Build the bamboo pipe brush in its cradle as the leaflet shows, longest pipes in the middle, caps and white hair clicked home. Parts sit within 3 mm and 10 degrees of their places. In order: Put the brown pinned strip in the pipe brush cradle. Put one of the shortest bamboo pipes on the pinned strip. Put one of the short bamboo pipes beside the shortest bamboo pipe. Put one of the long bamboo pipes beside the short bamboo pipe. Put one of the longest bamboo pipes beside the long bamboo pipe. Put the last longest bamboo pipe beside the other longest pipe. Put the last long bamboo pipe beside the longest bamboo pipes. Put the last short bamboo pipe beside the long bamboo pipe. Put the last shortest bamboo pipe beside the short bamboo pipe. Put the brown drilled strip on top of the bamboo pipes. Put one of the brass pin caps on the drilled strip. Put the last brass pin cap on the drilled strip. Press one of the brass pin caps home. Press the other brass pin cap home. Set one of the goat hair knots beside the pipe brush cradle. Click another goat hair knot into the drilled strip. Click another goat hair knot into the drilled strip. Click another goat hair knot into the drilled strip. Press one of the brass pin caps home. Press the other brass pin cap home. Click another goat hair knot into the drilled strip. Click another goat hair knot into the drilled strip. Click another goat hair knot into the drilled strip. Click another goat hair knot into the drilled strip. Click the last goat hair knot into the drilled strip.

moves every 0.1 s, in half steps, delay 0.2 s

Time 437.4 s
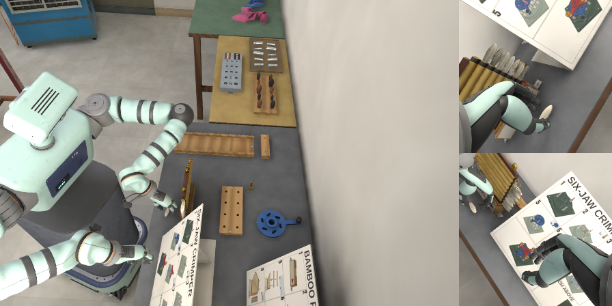C552 R443736329500600501599500517024t512521604i517558606m503558605e364665284 L454758385503600509403500525027t513481605i518440606m504444605e465699451

R514518584502514501500 L503408518500532504500
R515520591503516499500 L505410519500534504500e492482563
R515520594501516498500 L506412518500534504500e491488558
R515518594501516498500 L508418517500534504500e489492552
R515518594503518499500 L510426518500536504500e489498549
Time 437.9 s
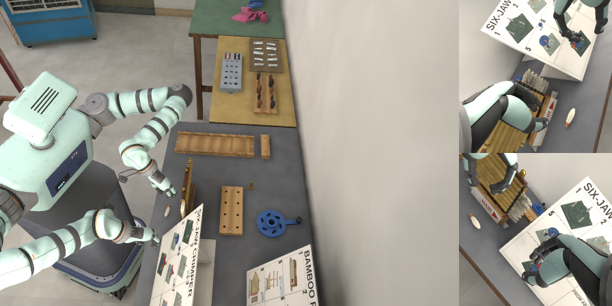C552 R447740347500600502600500505024t512521604i517558606m503558605e381661294 L455734388502600508412498548022t512478605i518444606m504444605e464688465

R515520594503518499500 L516442517500536504500e490510539
R515520594503516499500 L523460512500534504500
R513520586503516499500 L530478512500534504500
R511520575503514499500 L536488510501536503500
R507522549501508498500 L537492509501536503500
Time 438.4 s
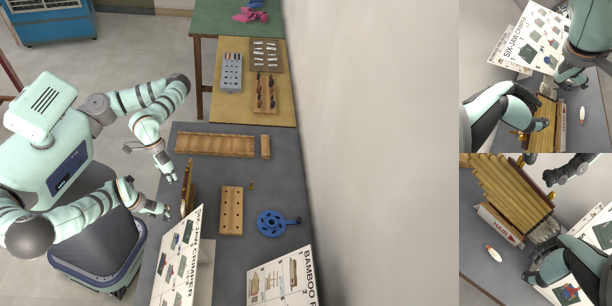C552 R452746373500600503599501489024t512521604i517558606m503558605e403660317 L460717392500600507433495574022t512478605i518444606m504444605e461688478

R503526523501504498500 L537492509500534504500
R499516506 L533496508500532504500
R497502498 L526504507499528502500
L516518505500518500500
L504528500
